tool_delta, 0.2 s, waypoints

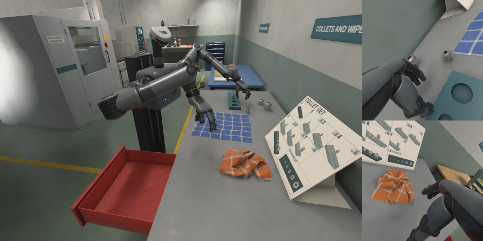R 91 391 676, 2 100 -3, 53 -3 -85, 96, tips 17 -13 122, 29 106 123, 6 107 125, -13 40 67. L 475 506 1283, 3 100 -1, -78 3 63, 53, tips 17 -12 123, 27 -81 124, 6 -81 125, -13 -40 66. Base. Camera 1430, -2 48 88, 100 5 0

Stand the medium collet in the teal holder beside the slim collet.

R500500500t500500500r500500500 L542461502501500500501t500500500i500500500m500500499r500500500
